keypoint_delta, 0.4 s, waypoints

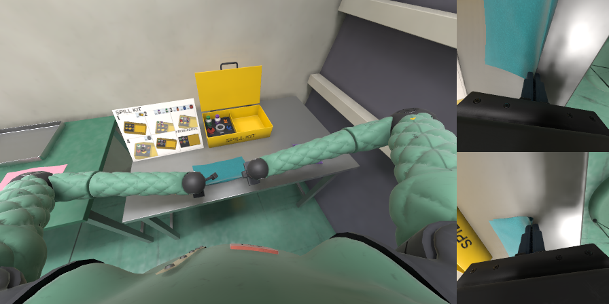R 102 725 400, -9 93 37, 22 38 -90, 2. L -148 726 339, -9 93 37, 22 38 -90, 2. Base. Head -5 52. Camera 753, 0 79 61, 100 0 0

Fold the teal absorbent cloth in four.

R500504495502500499500497507 L501503495497498508499501499 B500500500
